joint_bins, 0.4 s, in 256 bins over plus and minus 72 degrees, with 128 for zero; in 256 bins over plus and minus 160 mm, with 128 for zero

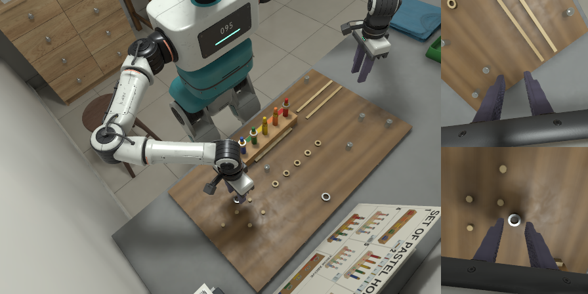R joints 89 52 -95 100 -91 84 -43, 467 -265 64, -1 0 -100, -100 -2 1, 40. L joints 98 59 -87 102 96 -98 -72, 453 300 174, 0 0 -100, -90 45 0, 36. Torso joints 336. Base. Camera 809 -448 970, -48 24 -84, 62 77 -14

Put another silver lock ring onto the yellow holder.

127 128 127 127 127 127 125 79 128 128 128 128 128 128 128 71 128 128 128 128
